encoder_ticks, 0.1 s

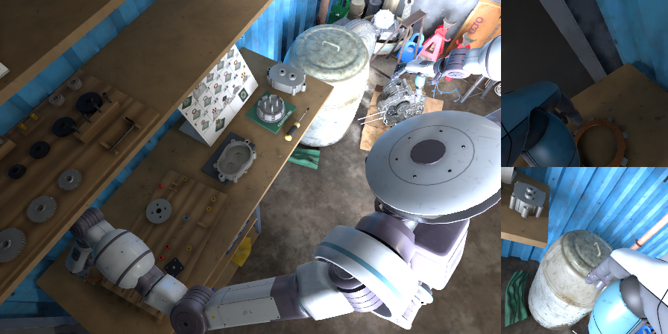R joints 62 140 -78 133 66 -11 48, 299 -653 151, 0 0 -100, 94 -35 0, 119, tips 21 -14 152, 30 130 154, 6 130 155. L joints 77 48 -29 63 16 -105 89, 783 718 60, 0 0 -100, 18 -98 0, 69, tips 22 5 153, 22 -116 156, 8 -54 93. Torso joints 447. Base. Camera 191 407 1185, 32 -29 -90, -75 -66 -5
2756,3637,1157,3557,2797,1922,2595,119,21,-14,152,30,130,154,6,130,155,2927,2592,1713,2769,2226,858,3061,69,22,5,153,22,-116,156,8,-54,93,447,0,0,2048

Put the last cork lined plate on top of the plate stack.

2756,3637,1157,3557,2796,1922,2595,119,21,-14,152,30,130,154,6,130,155,2925,2593,1713,2772,2229,857,3054,58,22,-6,153,22,-110,155,9,-54,93,447,0,0,2048
